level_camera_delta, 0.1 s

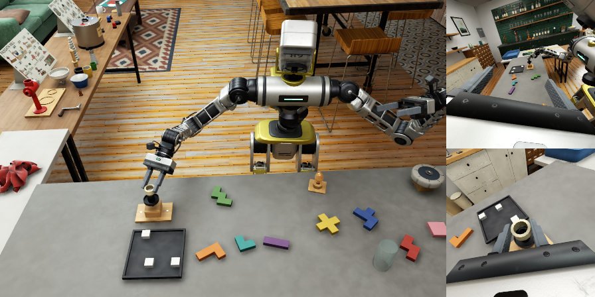R -301 946 931, -35 50 -80, -92 0 40, 38. L 542 683 1008, -98 7 -17, -13 43 89, 110. Base. Camera 1088, -2 64 77, 100 3 0

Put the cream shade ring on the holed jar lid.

R498506497500500500489 B500500500
